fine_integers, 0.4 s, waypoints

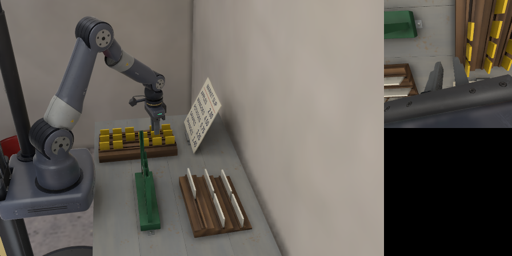R 423 243 162, 0 -1 -100, -25 97 -1, 22. Base. Camera 295 -1202 1135, 16 82 -55, 98 -18 2
42285,24310,16216,-4011,31145,-92,2172,0,0,0

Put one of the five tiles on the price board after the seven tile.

43359,30116,10299,-94,31389,3,2172,1,5,-1
